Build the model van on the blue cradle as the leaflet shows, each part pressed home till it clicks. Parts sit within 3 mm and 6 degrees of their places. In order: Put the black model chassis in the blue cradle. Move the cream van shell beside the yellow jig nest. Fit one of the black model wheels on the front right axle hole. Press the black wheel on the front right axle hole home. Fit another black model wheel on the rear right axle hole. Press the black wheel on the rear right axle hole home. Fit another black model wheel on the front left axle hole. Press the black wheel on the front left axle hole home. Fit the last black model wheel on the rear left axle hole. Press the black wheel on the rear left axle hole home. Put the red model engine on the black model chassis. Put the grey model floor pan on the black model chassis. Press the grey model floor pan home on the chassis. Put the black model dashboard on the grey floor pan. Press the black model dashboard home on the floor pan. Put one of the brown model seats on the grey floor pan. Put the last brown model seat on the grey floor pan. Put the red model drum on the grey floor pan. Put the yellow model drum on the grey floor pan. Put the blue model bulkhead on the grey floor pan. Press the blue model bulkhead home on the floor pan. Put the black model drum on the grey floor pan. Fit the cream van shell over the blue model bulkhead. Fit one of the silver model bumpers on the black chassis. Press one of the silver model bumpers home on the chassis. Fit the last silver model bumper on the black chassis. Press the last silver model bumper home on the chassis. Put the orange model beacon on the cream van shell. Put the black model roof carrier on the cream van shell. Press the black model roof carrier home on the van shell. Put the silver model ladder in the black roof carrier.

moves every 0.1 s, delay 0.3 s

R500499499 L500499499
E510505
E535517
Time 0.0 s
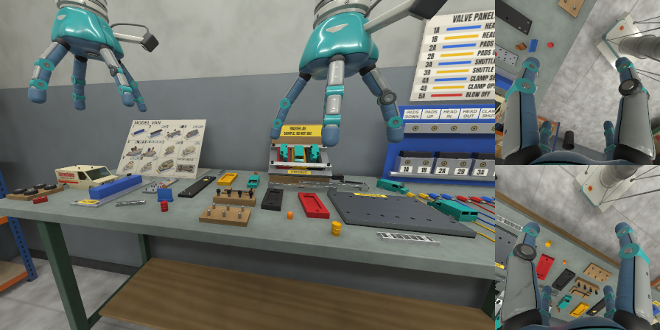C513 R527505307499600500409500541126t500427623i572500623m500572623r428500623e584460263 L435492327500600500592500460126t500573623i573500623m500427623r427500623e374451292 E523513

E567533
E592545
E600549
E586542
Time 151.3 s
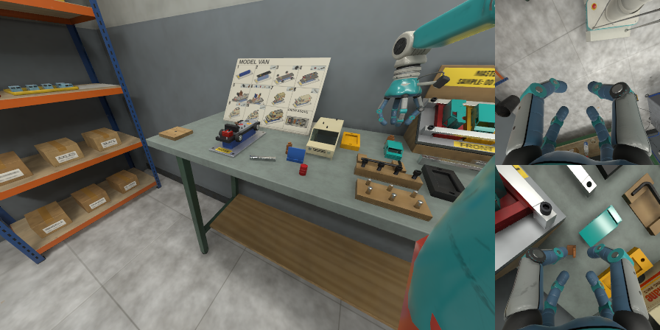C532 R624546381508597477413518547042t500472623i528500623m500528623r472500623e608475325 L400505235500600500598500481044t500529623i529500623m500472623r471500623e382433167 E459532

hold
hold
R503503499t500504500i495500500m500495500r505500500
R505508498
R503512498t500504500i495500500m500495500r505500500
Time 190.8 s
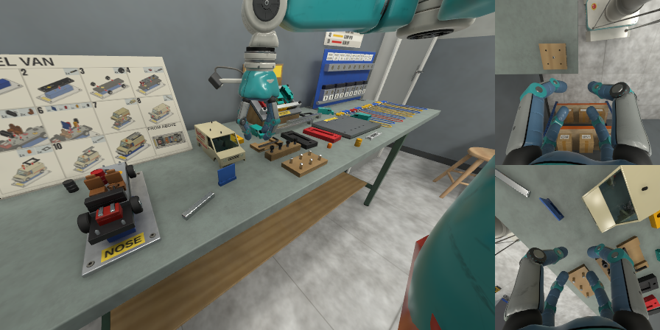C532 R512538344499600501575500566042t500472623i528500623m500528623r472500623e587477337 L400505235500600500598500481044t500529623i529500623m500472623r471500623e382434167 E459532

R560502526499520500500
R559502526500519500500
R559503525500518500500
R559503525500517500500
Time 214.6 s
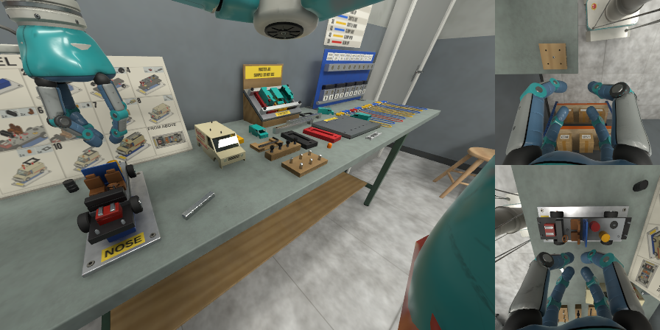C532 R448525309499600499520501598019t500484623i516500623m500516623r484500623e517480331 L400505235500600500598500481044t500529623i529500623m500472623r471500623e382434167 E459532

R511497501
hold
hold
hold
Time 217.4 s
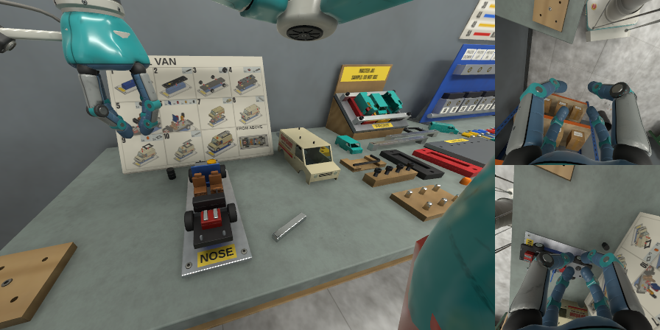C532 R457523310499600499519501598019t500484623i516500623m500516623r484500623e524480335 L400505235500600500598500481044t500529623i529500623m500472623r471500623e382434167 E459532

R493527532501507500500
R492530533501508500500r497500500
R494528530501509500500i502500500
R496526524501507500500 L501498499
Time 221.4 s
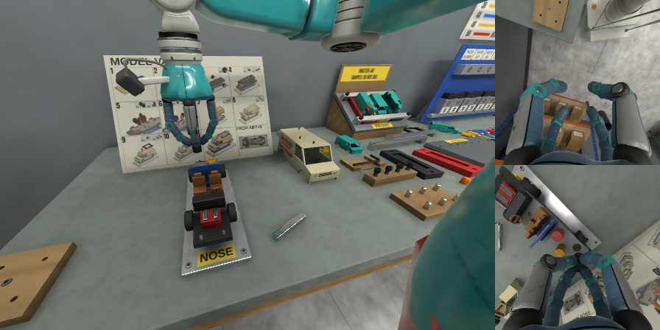C532 R475537323499600499476501597011t500490621i513500623m500514622r490500622e546486341 L400504235500600500598500481044t500529623i529500623m500472623r471500623e382434167 E459532

hold
hold
R501500499
R502501499501500500500t500527478i460501459m501459460r538501461
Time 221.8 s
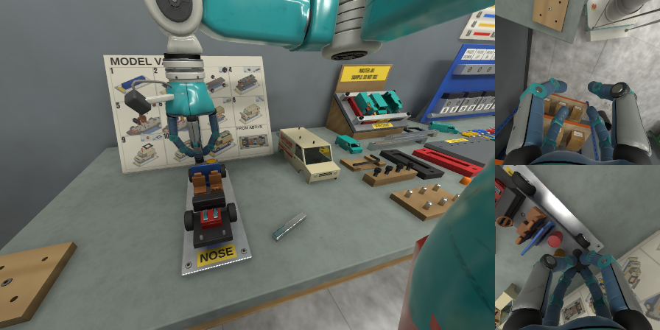C532 R475540323499600499476501597011t500490621i513500623m500514622r490500622e546487341 L400504235500600500598500481044t500529623i529500623m500472623r471500623e382434167 E459532

R502502499
R501503500
R501503500
R500502499
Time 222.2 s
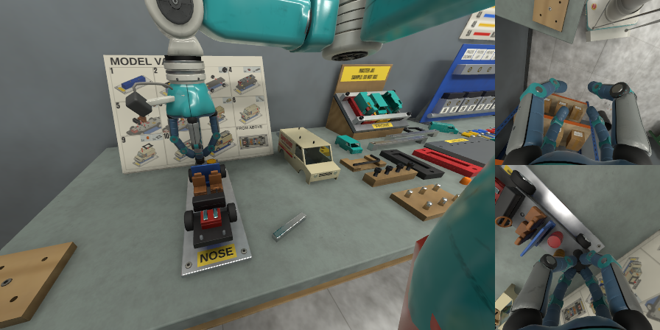C532 R475541323499600500477500597011t500490621i513500623m500514622r490500622e546488341 L400504235500600500598500481044t500529623i529500623m500472623r471500623e382434167 E459532

R500501499i460501458m501459460r538501461
R501502500
R501502500
R501502500i460501458m501459460r538501461
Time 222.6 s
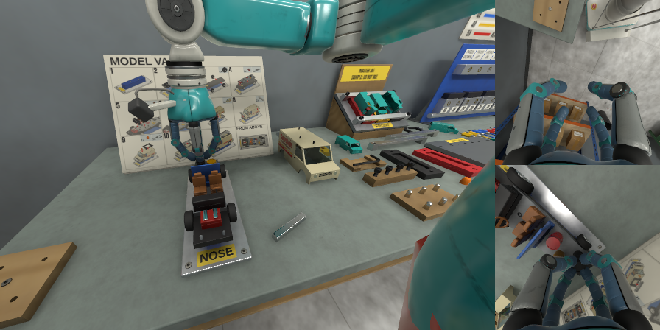C532 R475542323499600500477500597011t500490621i513500623m500514622r490500622e546489340 L400504235500600500598500481044t500529623i529500623m500472623r471500623e382434167 E459532

Ri460501458m501459460r538501461
Ri460501458m501459460r538501461
Ri460501458m501459460r538501461
Ri460501459m501459460r538501461
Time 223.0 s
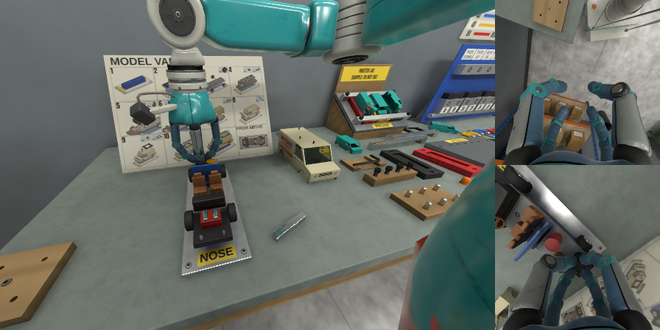C532 R475544323499600500476500597011t500490621i513500623m500514622r490500622e546489340 L400504235500600500598500481044t500529623i529500623m500472623r471500623e382434167 E459532

Ri460501458m501459459r538501461
R500502500i460501458m501459460r538502461
R500505500i460501458m501459459r538502461
R500507500i460502458m501459459r538502461
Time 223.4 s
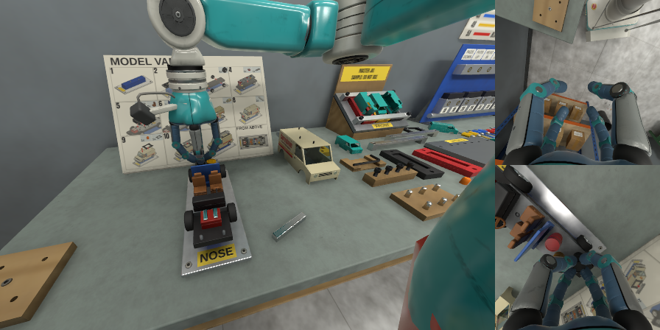C532 R475544323499600500476500597011t500490621i513500623m500514622r490500622e546489340 L400504235500600500598500481044t500529623i529500623m500472623r471500623e382434167 E459532

R501509500t501527479i460502459m501459460r538502462
R501511500t501527479i460502458m501459460r538502461
R501513500t500528476i460500461m500460461r539500460e499503499
hold
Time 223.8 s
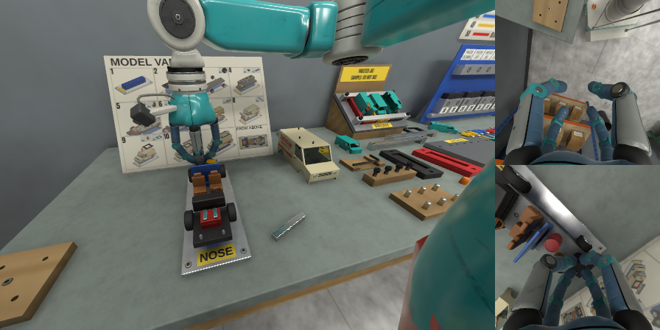C532 R475544323499600500476500597011t500490621i513500622m500514622r490500622e546490341 L400504235500600500598500481044t500529623i529500623m500472623r471500623e382434167 E459532

hold
hold
R500515500
R500517500
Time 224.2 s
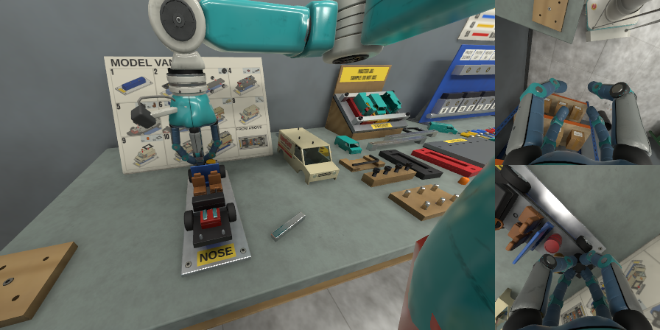C532 R475544323498600500476499597010t500490621i513500622m500514622r490500622e546489341 L400505235500600500598500481044t500529623i529500623m500472623r471500623e382434167 E459532

hold
hold
R501508500t500522484i467500473m500466474r533500473
R501500500t500508495i487500493m500486493r513500493
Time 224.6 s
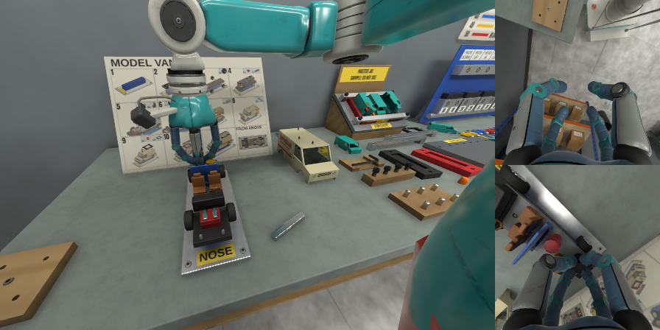C532 R475545324498600501476499597010t500490621i513500622m500514622r490500622e545489341 L400505235500600500598500481044t500529623i529500623m500472623r471500623e382434168 E459532

R501499500t500499500i499500500m500500501r499500500
R501499500t500498500i501500500m500502500r499500500
Rt500498500i502500500m500503500r498500500
Ri501500499m500502499
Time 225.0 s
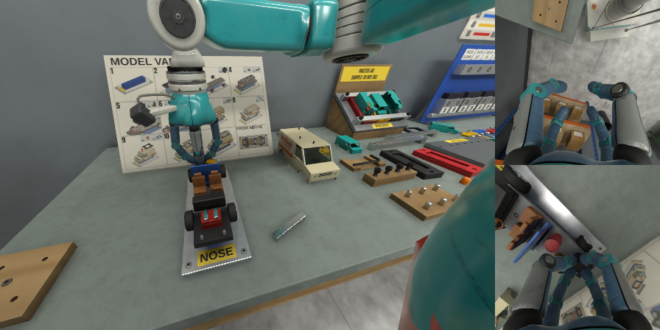C532 R475544323499600500476500597013t500488621i515500623m500515623r488500623e546489340 L400505235500600500598500481044t500529623i529500623m500472623r471500623e382434167 E459532

Rt500499499r499500499
Rm500500499
R500497499t500496500i503500500m500503500r495500500
R500487499t500486502i514500500m500512501r485500501
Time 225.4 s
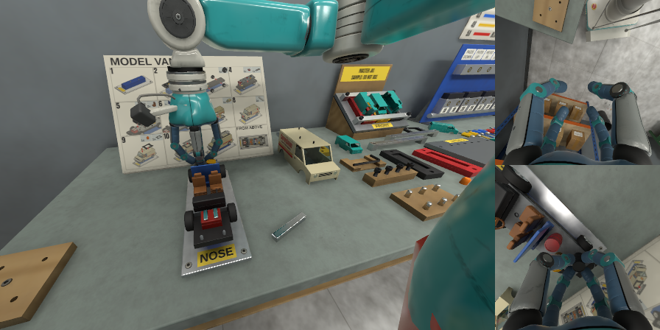C532 R475544323499600500476500597018t500485621i517500623m500517622r486500622e546489340 L400504235500600500598500481044t500529623i529500623m500472623r471500623e382434167 E459532

R502475500500499500500t500478502i521500500m500520501r477500501
R511471506500497500500t500473502i526500501m500526501r472500501
R522473512500495500500t500472500i527500500m500528500r471500500
R535481520500490500500t500473500i528500500m500529500r471500500
R545490526500485500500t500473499i528500499m500529499r471500499
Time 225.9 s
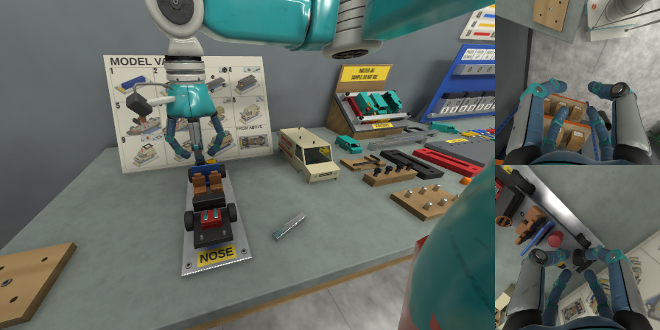C532 R476537323499600500475500597049t500468623i532500623m500531623r470500623e548484341 L400505235500600500598500481044t500529623i529500623m500472623r471500623e382434167 E459532

R550495530500482500500i520500499
R552497531500479499500m500511499r489500499
R552498531500477499500i504500500
R552499531500477500500
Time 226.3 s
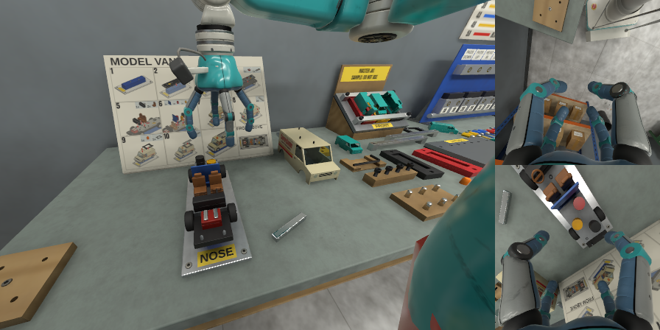C532 R492531333499600500459500591120t500433624i566500624m500566624r434500624e567479342 L400505235500600500598500481044t500529623i529500623m500472623r471500623e382434167 E459532

R549500529500479500500
R546500527500481500500e537482484
R541501524500484500500e530484485
R536503522501487500500e522486487
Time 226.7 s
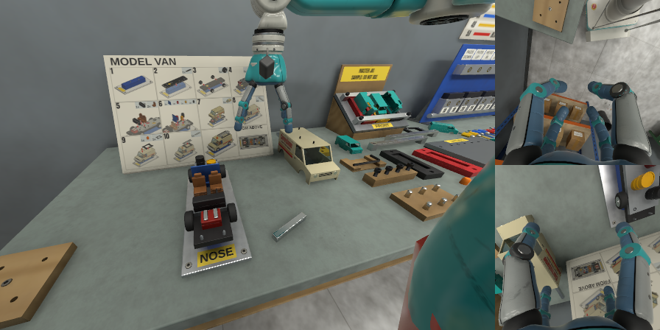C532 R515531347499600500431500573126t500427623i573500623m500573623r427500623e589472337 L400505235500600500598500481044t500529623i529500623m500472623r471500623e382434167 E459532

R531506518501490499500e518491489
R525508515500493499500
R516511510500496500500
R508513504
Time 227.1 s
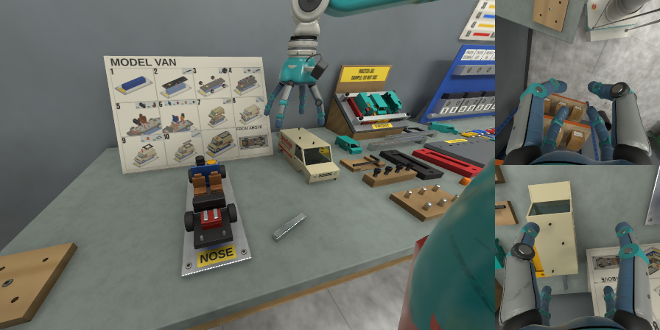C532 R532532357500600500417500556126t500427623i573500623m500573623r427500623e599466331 L400505235500600500598500481044t500529623i529500623m500472623r471500623e382434167 E459532

R503508501
hold
hold
R500499499
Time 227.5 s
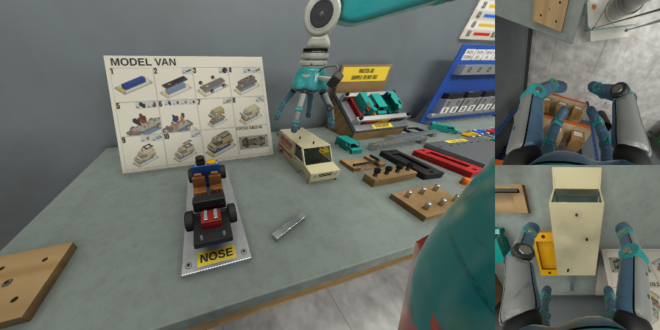C532 R538537360500600500414500551126t500427623i573500623m500573623r427500623e601467329 L400505235500600500598500481044t500529623i529500623m500472623r471500623e382434167 E459532

hold
hold
R501504498
R501510498
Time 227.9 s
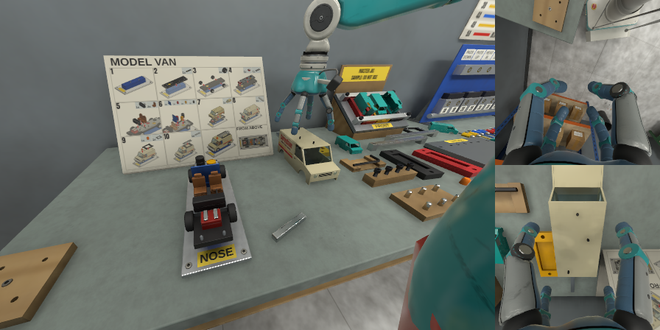C532 R538538361500600500414500551126t500427623i573500623m500573623r427500623e601467330 L400505235500600500598500481044t500529623i529500623m500472623r471500623e382434167 E459532

R501514499500501500500
R501515500
R501513499
R500511499
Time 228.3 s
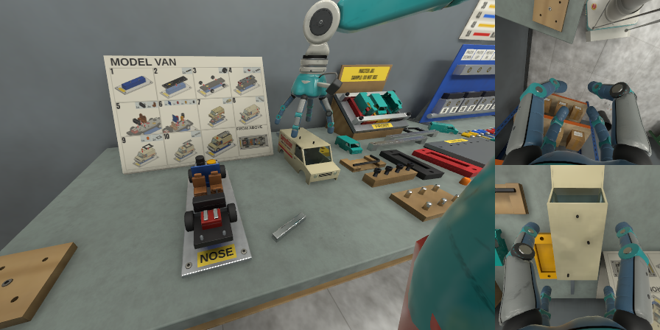C532 R538541360500600500414500551126t500427623i573500623m500573623r427500623e601469330 L400505235500600500598500481044t500529623i529500623m500472623r471500623e382434167 E459532

R500507500
R500504500
hold
hold
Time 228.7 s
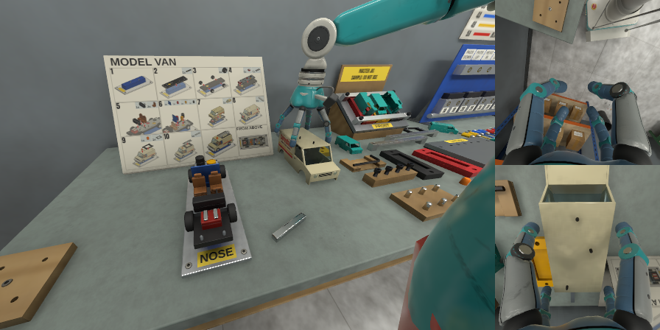C532 R538547360500600500415500552126t500427623i573500623m500573623r427500623e600471330 L400505235500600500598500481044t500529623i529500623m500472623r471500623e382434167 E459532

R501499499
hold
Rt500505500i496500500m500495500r504500500
Rt500506500i495500500r505500500
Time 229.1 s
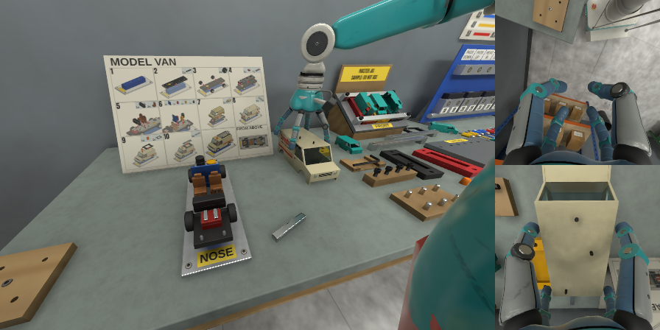C532 R538548360500600500415500552126t500427623i573500623m500573623r427500623e600472330 L400505235500600500598500481044t500529623i529500623m500472623r471500623e382434167 E459532

Rt500505500i496500500m500495500r505500500
Rt500504500i496500500m500495500r504500500
Rt500503500i496500500m500495500r504500500
Rt500503500i496500500m500495500r504500500
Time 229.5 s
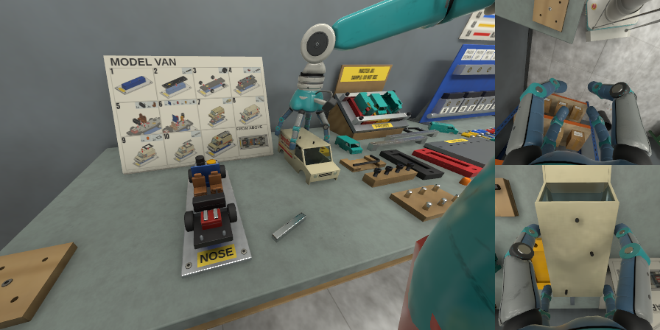C532 R538548360500600500415500552122t500433623i568500624m500568623r432500623e600472330 L400505235500600500598500481044t500529623i529500623m500472623r471500623e382434167 E459532

Rt500498500i496500499m500501500r504500499
Rt500506502i490500502m500489502r510500502
Rt500523502i467500501m500464500r533500501
Rt500539499i445500493m500444492r555500493
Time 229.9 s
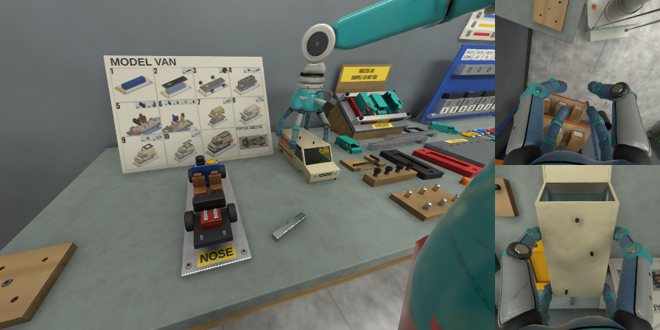C532 R538548360500600500415500552116t500435623i564500623m500564623r436500623e600472330 L400505235500600500598500481044t500529623i529500623m500472623r471500623e382434167 E459532

Rt500542496i440500487m500439486r561500487
Ri441500487
hold
Rt500540496
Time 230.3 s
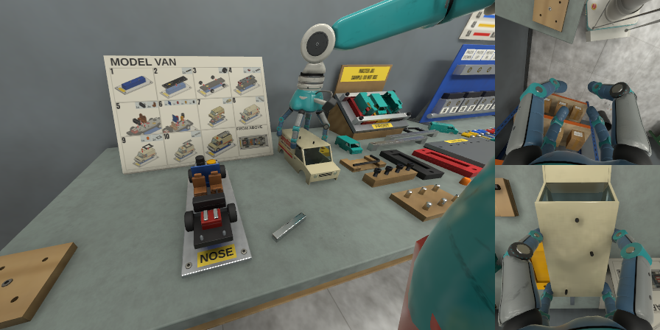C532 R538548360500600500415500552110t500438624i561500624m500561624r439500624e600472330 L400505235500600500598500481044t500529623i529500623m500472623r471500623e382434167 E459532

hold
R500496500
R500485499
R498471498
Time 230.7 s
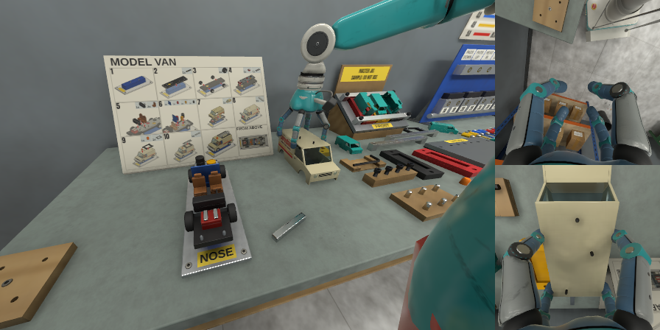C532 R538548360500600500415500552109t500439624i561500624m500561624r439500624e600472330 L400505235500600500598500481044t500529623i529500623m500472623r471500623e382434167 E459532

R491460493
R483454486
R471457477
R460464469
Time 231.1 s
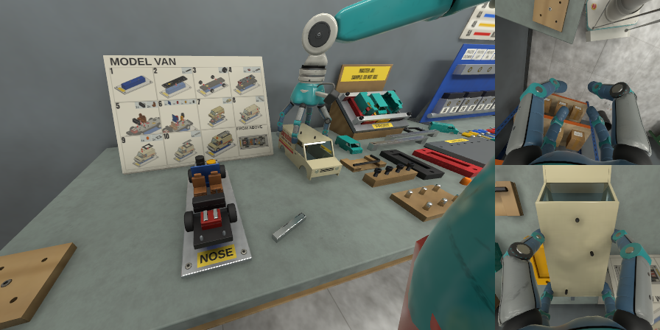C532 R537540359500600500415500552109t500439624i561500624m500561624r439500624e601468330 L400505235500600500598500481044t500529623i529500623m500472623r471500623e382434167 E459532

R452473464499499500500e467505518
R449480461
R448486460
R448488460
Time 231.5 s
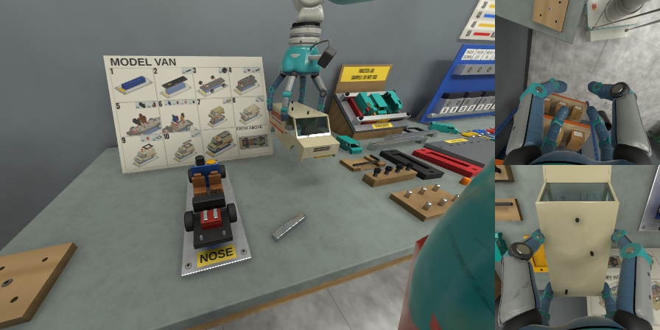C532 R523524349500600500415500552109t500439624i561500624m500561624r439500624e592467335 L400505235500600500598500481044t500529623i529500623m500472623r471500623e382434167 E459532

R449490461
R451492462
R455495465
R462500470
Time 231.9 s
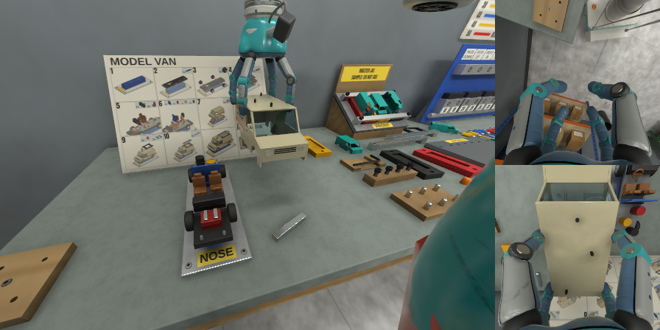C532 R500518332500600500414500552109t500439624i561500624m500561624r439500624e568472342 L400505235500600500598500481044t500529623i529500623m500472623r471500623e382434167 E459532

R475511480
R487521489
R496523496
R499519499
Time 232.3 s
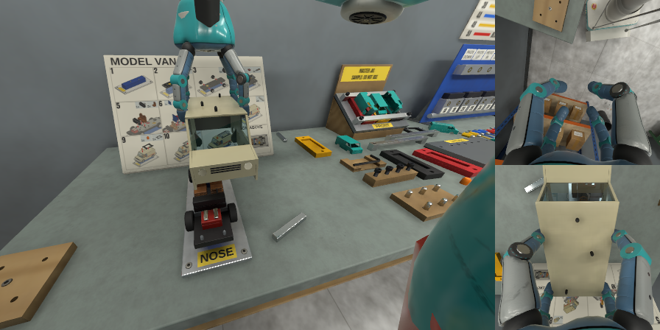C532 R482519319500600500414500552109t500439624i561500624m500561624r439500624e548475342 L400505235500600500598500481044t500529623i529500623m500472623r471500623e382434167 E459532

R500510500i442501487r558501487
R501501499
hold
Ri442501488r559501487
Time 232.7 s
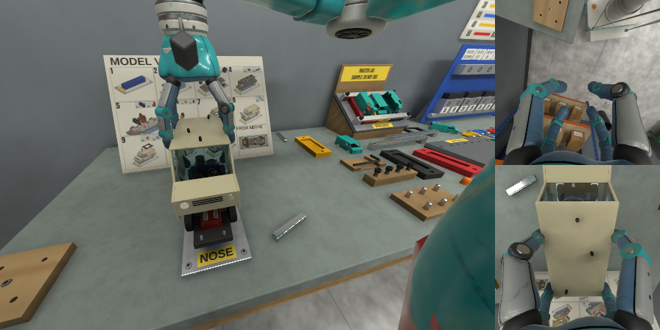C532 R479528317500600499414500552109t500439624i561500624m500561624r439500624e547480342 L400505235500600500598500481044t500529623i529500623m500472623r471500623e382434167 E459532

hold
R500500499
R501502500
R501505500
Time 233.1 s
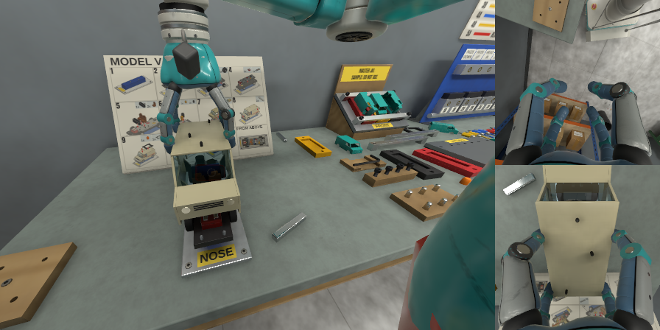C532 R479529317499600499414500551109t500439624i561500624m500561624r439500624e547480342 L400505235500600500598500481044t500529623i529500623m500472623r471500623e382434167 E459532

R501506499
R500507498
R500507499
Ri442501487r559501487
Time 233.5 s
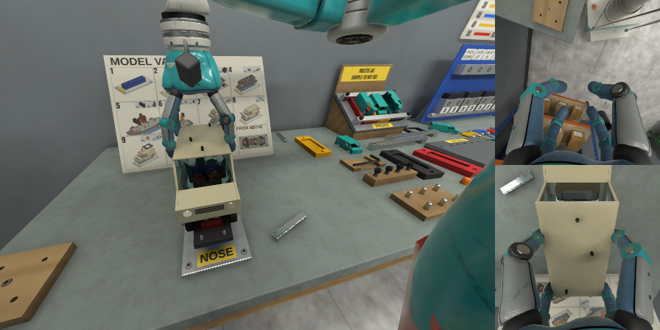C532 R479531317499600499414500552109t500439624i561500624m500561624r439500624e548482342 L400505235500600500598500481044t500529623i529500623m500472623r471500623e382434167 E459532

R501499499i442501487r559501487
Ri442501487r559501487
Ri442501487r559501487
Ri442501487m500440486r559501487
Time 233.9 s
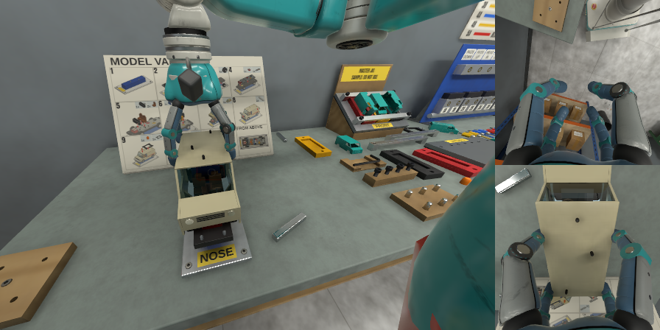C532 R479534317499600499414500551109t500439624i561500624m500561624r439500624e548483342 L400505235500600500598500481044t500529623i529500623m500472623r471500623e382434167 E459532

R501498500499500500500i442501487r559501487
Ri442501488r558501487
Ri442501488r558501487
R500499499i442501488r559501487
R500501499i442501487r559501487
R501502499i442502488r558502487
